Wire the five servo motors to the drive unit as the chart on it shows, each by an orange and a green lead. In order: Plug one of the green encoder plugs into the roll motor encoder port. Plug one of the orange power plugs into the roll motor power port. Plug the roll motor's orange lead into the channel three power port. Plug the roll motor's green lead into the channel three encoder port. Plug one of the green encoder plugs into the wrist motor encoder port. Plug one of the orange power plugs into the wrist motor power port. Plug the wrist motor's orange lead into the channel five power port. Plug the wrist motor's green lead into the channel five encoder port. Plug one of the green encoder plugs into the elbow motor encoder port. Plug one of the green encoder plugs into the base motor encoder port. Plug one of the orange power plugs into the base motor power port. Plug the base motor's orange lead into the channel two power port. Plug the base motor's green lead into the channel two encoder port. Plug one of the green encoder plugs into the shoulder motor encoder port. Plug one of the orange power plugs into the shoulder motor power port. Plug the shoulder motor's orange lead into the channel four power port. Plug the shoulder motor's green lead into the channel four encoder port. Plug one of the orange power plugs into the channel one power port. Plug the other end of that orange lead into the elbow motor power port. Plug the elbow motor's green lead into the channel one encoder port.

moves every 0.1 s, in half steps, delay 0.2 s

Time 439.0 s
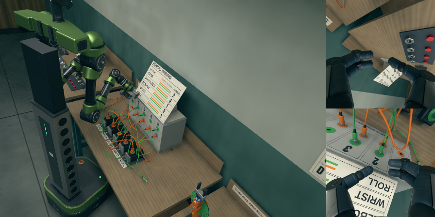C535 R468757643538592514416528546029t500476629i512523630m488523631e406752572 L354773739530574560407536503030t500524629i512477631m488477631e311751634

R431502649500464506500
R443528650497468510500
R459560643495472514500
R476588633493474518500
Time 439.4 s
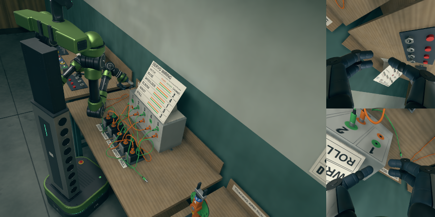C535 R454754668534591523408527527029t500476629i512523630m488523631e411753588 L354773739530574560407536503030t500524629i512477631m488477631e311751634

R494614614492478522500
R505632597492482523500
R512642583492488523500
R514646577492490523500
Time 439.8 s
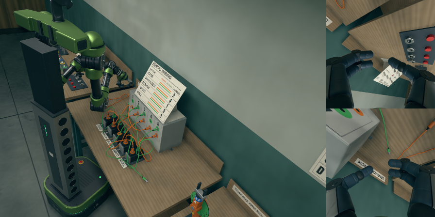C535 R449767692522595522403519511029t500476629i512523630m488523631e412752602 L354773739530574560407536503030t500524629i512477631m488477631e311751634

R517648575492490523500
R517650573492492522500
R515646565493492520500
R512636551493494516500
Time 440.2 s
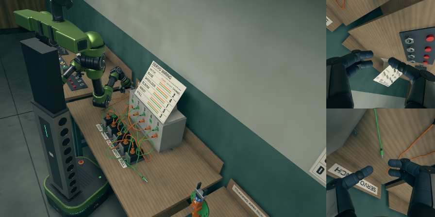C535 R450792706507598517400506504029t500476629i512523630m488523631e415750612 L354773739530574560407536503030t500524629i512477631m488477631e311751634

R508616531495496510500
R503594512
R502560500
hold
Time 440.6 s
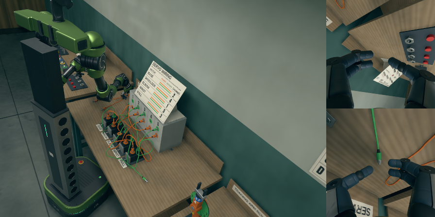C535 R452816716497599512400497500029t500476629i512523630m488523631e419744626 L354773739530574560407536503030t500524629i512477631m488477631e311751634

hold
hold
hold
R502508498502504500500i500499500m500499500
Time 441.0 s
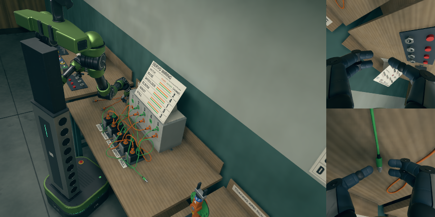C535 R452823716496599512400496500029t500476629i512523630m488523631e420743628 L354773739530574560407536503030t500524629i512477631m488477631e311751634

R502516498502508500500
R502524498
R500528498
R500528498
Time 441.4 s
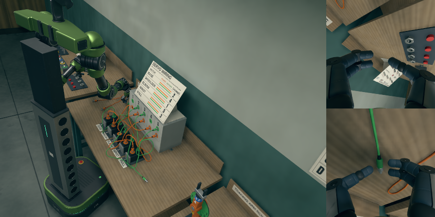C535 R453825716496599513400496502029t500476629i512522630m488522631e420743628 L354773739530574560407536503030t500524629i512477631m488477631e311751634

R500526498
R500516498
R500508498
R498506496t500500501
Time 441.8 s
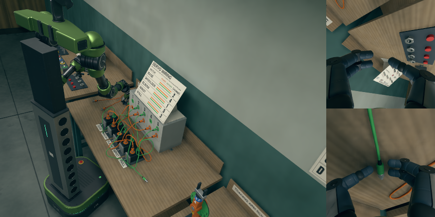C535 R453830717497599513400496503028t500477629i512522630m488522630e420742631 L354773739530574560407536503030t500524629i512477631m488477631e311751634

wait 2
Rt500504501i500495500m500495500
hold
Rm500495500
Rt500504501i500495500m500495500
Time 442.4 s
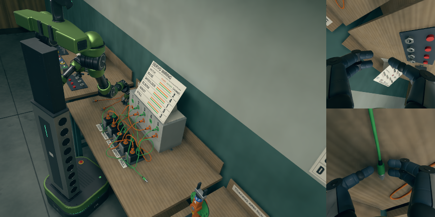C535 R453830717497599513400497503026t500478628i512521630m488521631e421741631 L354773739530574560407536503030t500524629i512477631m488477631e311751634

Rt500504501i500495500m500495500
Rm500495500
Rt500504501i500495500m500495500
Rt500499501i500500501m500499500
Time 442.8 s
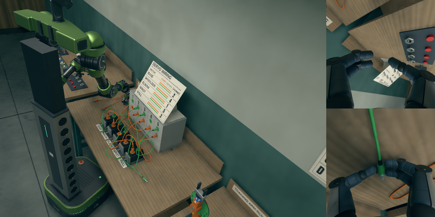C535 R453830717497599513400497503015t500483628i512515630m488515631e421741631 L354773739530574560407536503030t500524629i512477631m488477631e311751634

Rt500507496i500495497m500495497
Rt500514490i500489493m500489493
Rt500519485i500485490m500485490
Rt500517488i500485492
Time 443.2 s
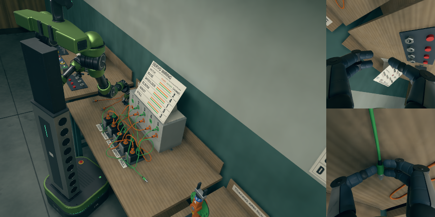C535 R453830717497599513400496503011t500485628i512513631m488513631e421741631 L354773739530574560407536503030t500524629i512477631m488477631e311751634

Rm500485491
Rt500515491
hold
hold
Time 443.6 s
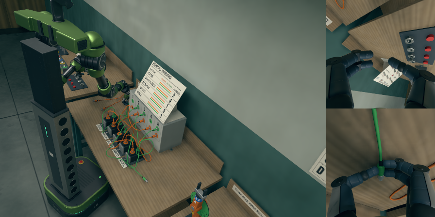C535 R453830717496599513400496503007t500488625i512513629m488512630e421741632 L354773739530574560407536503030t500524629i512477631m488477631e311751634

hold
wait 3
R500476496
R498448496
R495416492502502498500t500513493
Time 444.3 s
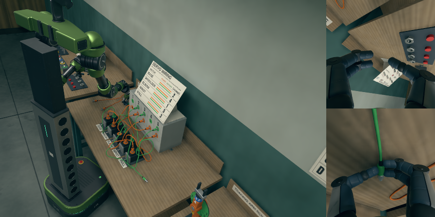C535 R453830717496599513400496503007t500488625i512513629m488512630e421741632 L354773739530574560407536503030t500524629i512477631m488477631e311751634

R485398481502506494500t500510496i500488493m500488493
R471390456503510488500t500512494i500486492m500487492
R455388433503516484500t500515492i500485491m500485491
R444390414505518480500t500516490i500484490
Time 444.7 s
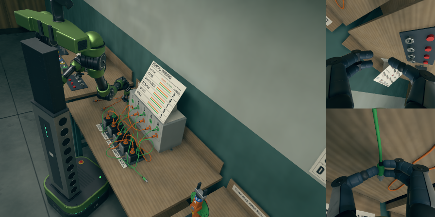C535 R452819716498599514400497504007t500488626i512512630m488512630e419745625 L354773739530574560407536503030t500524629i512477631m488477631e311751634

R441394401505520480500m500484490
R444398394503520480500
R452402388503520480500
R468406383503520480500
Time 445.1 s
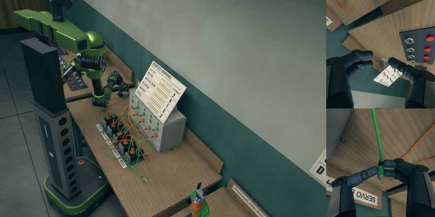C535 R444800703510598517401508514007t500488627i512512630m488512630e413750610 L354773739530574560407536503030t500524629i512477631m488477631e311751634

R487408379503520482500
R513414377503520486500
R537420376503520488500
R557430376499520490500
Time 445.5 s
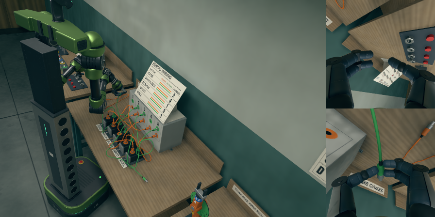C535 R438783683523596518405518526007t500488627i512512630m488511630e411753594 L354773739530574560407536503030t500524629i512477631m488477631e311751634

R569438377497520492500
R575446375494524494500
R577454375492526495500
R579462373488530497500
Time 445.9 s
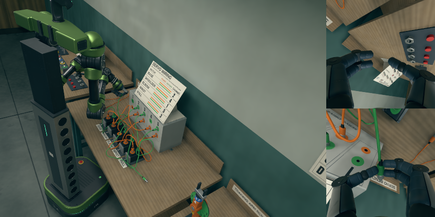C535 R447770663531594516410523536007t500488627i512512630m488511630e411753579 L354773739530574560407536503030t500524629i512477631m488477631e311751634

R580470371486532497500
R578476369486534499500
R576480367486534499500
R574484365486532501500
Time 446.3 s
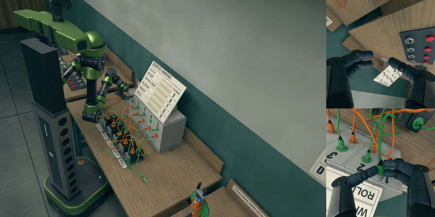C535 R461764641534594506417526549007t500488627i512512630m488511630e407752571 L354773739530574560407536503030t500524629i512477631m488477631e311751634

R574490365486532501500
R580502369486532503500
R585516376486532503500
R592534390486530503500t500515491i500483489
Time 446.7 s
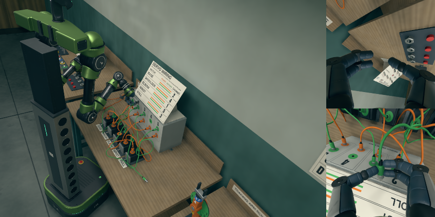C535 R474761618532594493427529562007t500488627i512512630m488511630e399751569 L354773739530574560407536503030t500524629i512477631m488477631e311751634

R589552408488526501500
R573568439492518499500
R550580470494510500500
R531580494
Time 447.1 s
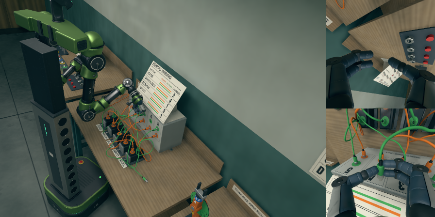C535 R489766599527594481438532572007t500488627i512512630m488511630e397752577 L354773739530574560407536503030t500524629i512477631m488477631e311751634

R518572503
R508548505
Rt500514493i500484490m500485491
Rt500512494i500486491m500487492
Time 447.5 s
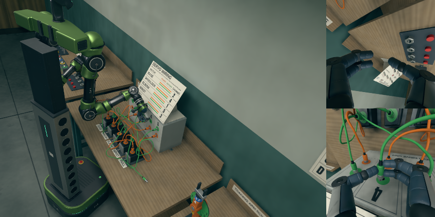C535 R496779596526594477442534574007t500488627i512512630m488511630e398752579 L354773739530574560407536503030t500524629i512477631m488477631e311751634

R500500498t500509496i500487492m500489493
Rt500510495i500488492
hold
hold
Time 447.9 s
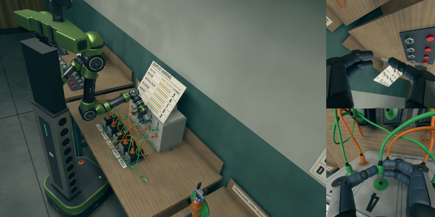C535 R497782596526594477442534574007t500487628i512512630m488511630e398752579 L354773739530574560407536503030t500524629i512477631m488477631e311751634

R504496502500498500500
R508496507500496500500
R509496509
R510498507500496500500
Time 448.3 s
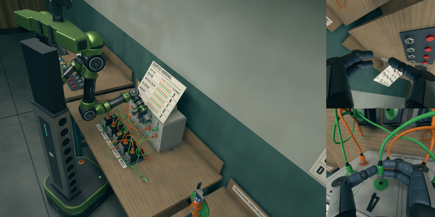C535 R497782596526594477441534574008t500487628i512512629m488511630e399752579 L354773739530574560407536503030t500524629i512477631m488477631e311751634

R510500505
R508502503
R506502502
R506500500
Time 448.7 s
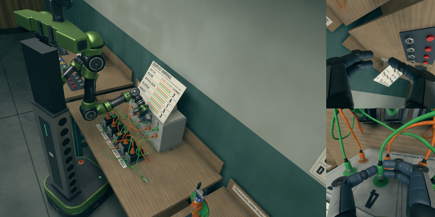C535 R499782598527594478440534572008t500487628i512512629m488511630e400752580 L354773739530574560407536503030t500524629i512477631m488477631e311751634

R504500502
R504498502t500512493i500488493m500488493
hold
Rt500514492i500486492m500487492
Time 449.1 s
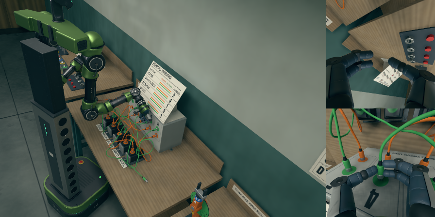C535 R500782598527594478440534572008t500487628i512512629m488511630e401752581 L354773739530574560407536503030t500524629i512477631m488477631e311751634

Rt500516490i500485491m500485491
Rt500517489i500484490m500485490
hold
hold
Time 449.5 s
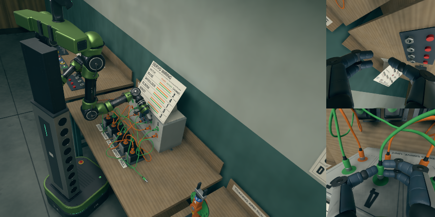C535 R500782599527594478440534572007t500487628i512512629m488511630e401753581 L354773739530574560407536503030t500524629i512477631m488477631e311751634

R506500502
R512500507
R517498509
R519498511
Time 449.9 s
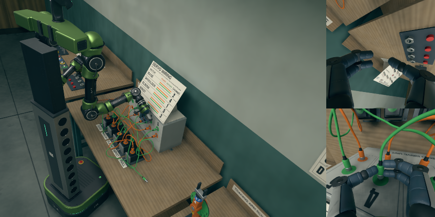C535 R500782599527594478440534572007t500487628i512512629m488511630e402753581 L354773739530574560407536503030t500524629i512477631m488477631e311751634

R519498511
R515498509
R508500503
R502498500
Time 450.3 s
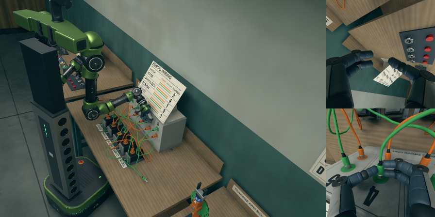C535 R502782600527594478440534572007t500487628i512512629m488511630e404753582 L354773739531574560407536503030t500524629i512477631m488477631e311751634

R496498496
R492498495
hold
R494498496t500513492i500486492m500487492
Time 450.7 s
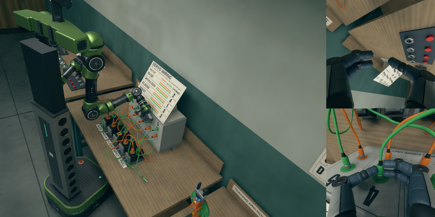C535 R502782600527594478440534572007t500487628i512512629m488511630e403753582 L354773739530574560407536503030t500524629i512477631m488477631e311751634

R494498496i500487492
Rt500515491i500486491m500486491
Rt500516489i500484490m500484490
hold
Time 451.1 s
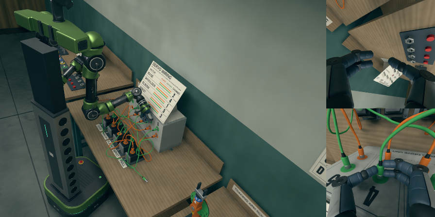C535 R502782600527594478440534572007t500487628i512512629m488511630e403753582 L354773739530574560407536503030t500524629i512477631m488477631e312751634

Rt500509495i500492496m500492495
R496498496t500500501i500499500m500499500
R496498498t500498500i500501500m500501500
R498500498t500497500i500502500m500503500
R492486499t500497499i500503499m500503499
R484462503t500492500i500509500m500510500
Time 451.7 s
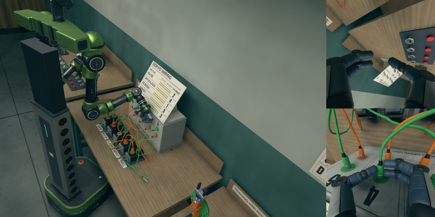C535 R502782600527594478440534572010t500486629i512513630m488512631e403753582 L354773739530574560407536503030t500524629i512477631m488477631e311751634

R474434494502502498500
R468416472502506494500t500494501
R483410437505514486500i500503501
R513416405503520480500
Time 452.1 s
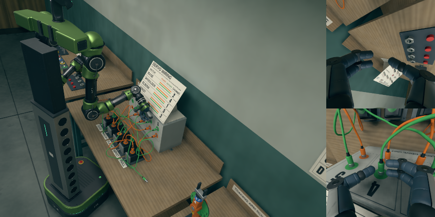C535 R499776600527594478440534572024t500479628i512520630m488520630e402753581 L354773739530574560407536503030t500524629i512477631m488477631e311751634

R545430383504526476500
R567448373502530472500
R580464367500532470500
R586472366500532470500
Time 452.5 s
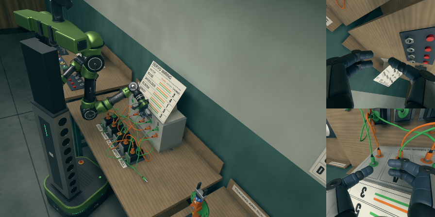C535 R501762586534591478451537579029t500477629i512523631m488523630e400752582 L354773739530574560407536503030t500524629i512477631m488477631e311751634

R586476368500530470500
R585480374500528470500
R576484389500524474500
R565490410499520480500
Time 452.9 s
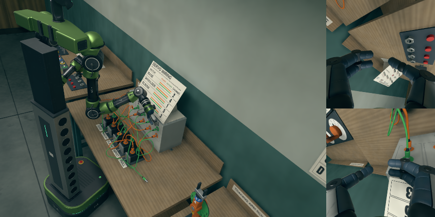C535 R515756564544585472473542587029t500476629i512523631m488523630e408753586 L354773739530574560407536503030t500524629i512477631m488477631e311751634

R547494439499514486500
R526496468
R511498489498504496500
hold
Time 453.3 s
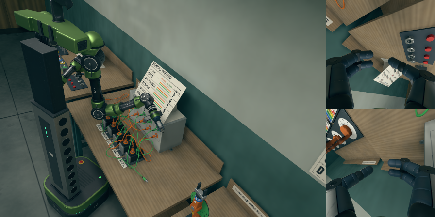C535 R527754547551579467490544589029t500476629i512523631m488523630e419753586 L354773739530574560407536503030t500524629i512477631m488477631e311751634

R498498500
hold
hold
hold
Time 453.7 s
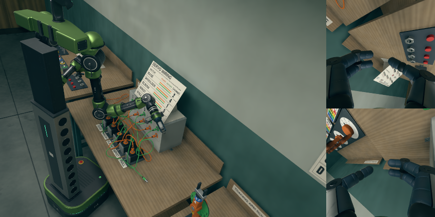C535 R529754546551578465492545589029t500476629i512523631m488523630e420753586 L354773739530574560407536503030t500524629i512477631m488477631e311751634

hold
R496500500
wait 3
R498496500 L498498500
R498488500e498490500 L498490500e500490500
R498472500e498474500 L498474500e500474500
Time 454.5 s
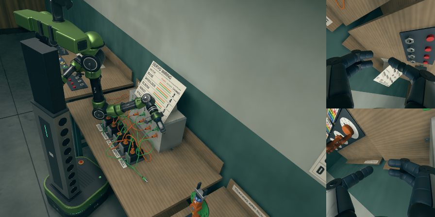C535 R529754546551578465492545589029t500476629i512523631m488523630e420753586 L354773739530574560407536503030t500524629i512477631m488477631e311751634

R498454500e500458500 L498454500e500458502
R498440498e502450500 L498442498e502450502
R498436498e504448500 L498436498e502448504
R496440498e502448500 L498440498e500448502
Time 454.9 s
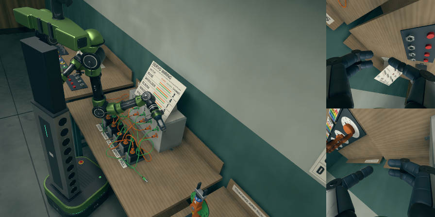C535 R529749546551578465492545589029t500476629i512523631m488523630e420749586 L354768739530574560407536503030t500524629i512477631m488477631e312748635

R496452500e496448500 L498454500e498448498
Re492460501 L498474500e498458496
hold
hold
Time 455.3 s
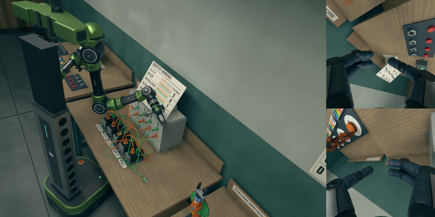C535 R529739546551578465492545589029t500476629i512523631m488523630e420740586 L354758739530574560407536503030t500524629i512477631m488477631e312739635

hold
hold
L502516494496488496500t500499500i500501500m500501500
L507538490493474489500
L515564485487458483500
